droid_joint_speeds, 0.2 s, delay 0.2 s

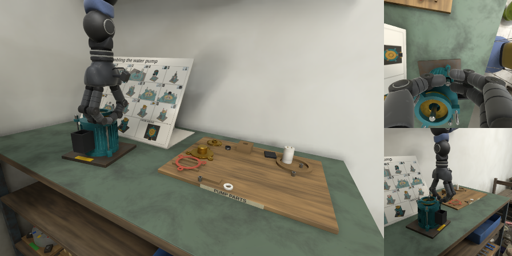R joints 91 32 -115 114 -67 -9 0, 639 -127 128, 0 0 -100, -98 18 0, 7, tips 0 -16 159, 15 11 158, -15 15 160. Torso joints 879. Base. Camera 141 -498 303, 93 20 -30, 22 -97 4

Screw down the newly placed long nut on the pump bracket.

[-0.01, 0.00, 0.01, 0.00, -0.01, -0.01, 0.11, 1.00, 0.000, -0.003, -0.006, 0.000, 0.007, 0.000, 0.000, -0.004, -0.005, 0.000, 0.000, 0.000, 0.00]
